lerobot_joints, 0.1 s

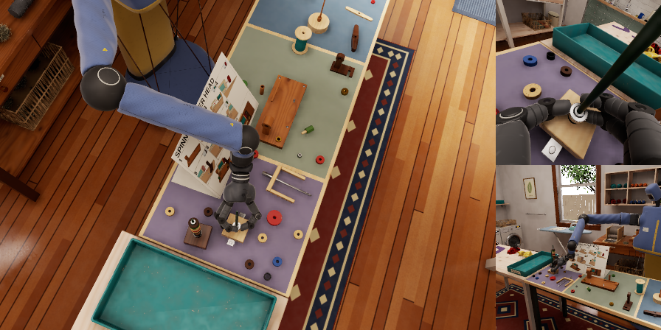R joints 97 42 -122 81 -68 -45 -103, 976 -588 46, 47 -66 -59, -66 -70 26, 15, tips 0 -22 158, 15 11 156, -15 20 160. Torso joints 646. Base. Camera 1156 -829 1430, -20 30 -93, 78 63 3
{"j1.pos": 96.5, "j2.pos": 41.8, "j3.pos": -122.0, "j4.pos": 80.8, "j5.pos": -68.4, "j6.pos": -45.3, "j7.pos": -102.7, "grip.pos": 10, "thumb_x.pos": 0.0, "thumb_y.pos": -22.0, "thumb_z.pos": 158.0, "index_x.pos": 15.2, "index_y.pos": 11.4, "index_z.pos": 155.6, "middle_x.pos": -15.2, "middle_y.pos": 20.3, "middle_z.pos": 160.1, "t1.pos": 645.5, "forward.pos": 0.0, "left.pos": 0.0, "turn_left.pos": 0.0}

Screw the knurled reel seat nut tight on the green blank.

{"j1.pos": 94.7, "j2.pos": 38.3, "j3.pos": -119.9, "j4.pos": 75.4, "j5.pos": -76.7, "j6.pos": -43.4, "j7.pos": -94.1, "grip.pos": 0, "thumb_x.pos": 0.0, "thumb_y.pos": -11.0, "thumb_z.pos": 152.6, "index_x.pos": 15.2, "index_y.pos": 11.0, "index_z.pos": 155.4, "middle_x.pos": -15.2, "middle_y.pos": 10.2, "middle_z.pos": 155.0, "t1.pos": 645.5, "forward.pos": 0.0, "left.pos": -0.1, "turn_left.pos": 0.0}
